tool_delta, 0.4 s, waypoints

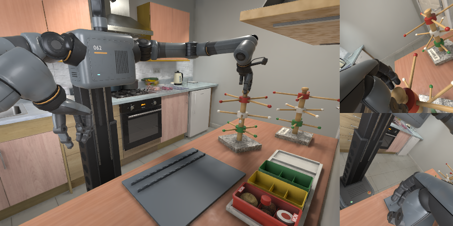R -264 216 437, 0 100 0, 29 0 96, 22, tips 17 28 123, 25 67 125, 6 66 125, -13 40 66. L 404 154 905, 3 100 4, -50 5 -86, 43, tips 17 -17 124, 26 -76 125, 6 -76 125, -13 -40 66. Base. Camera 474, 0 30 95, 100 0 0

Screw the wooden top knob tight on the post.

R500500500500500499499t500499501i500501501m500499500r500500499 L501501500500500500488t500494500i500507500m500507500r500500500 B500500500
